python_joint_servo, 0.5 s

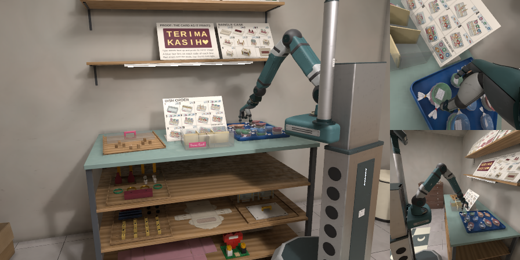R joints -2 31 116 -3 -2, 608 33 110, -3 -2 -100, 100 6 -3, 49, tips 15 3 125, 15 91 126, 6 43 74. Torso joints 645. Base. Camera -766 1223 466, 84 -49 -22, -51 -86 -3
arm.servo_j([-0.035, 0.534, 2.029, -0.046, -0.032])
arm.gripper.move(0.049)
arm.move_thumb(0.015, 0.003, 0.125)
arm.move_index(0.015, 0.091, 0.126)
arm.move_middle(0.006, 0.043, 0.074)
torso.move(0.645)
base.move(0.000, 0.000, 0.000)

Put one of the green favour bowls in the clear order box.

arm.servo_j([-0.029, 0.560, 2.026, -0.068, -0.037])
arm.gripper.move(0.050)
arm.move_thumb(0.015, 0.002, 0.125)
